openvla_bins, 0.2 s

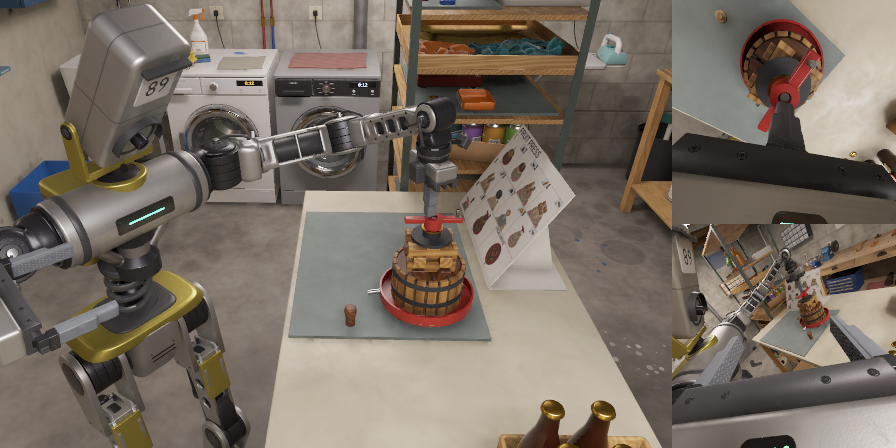R -319 72 688, 69 -32 64, 68 58 -45, 110. L 198 -30 1140, 4 85 52, 36 47 -80, 0. Base. Camera 836, 0 -85 -53

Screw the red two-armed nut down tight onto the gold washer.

128 128 128 128 128 128 255 134 128 131 129 123 133 1 128 128 128
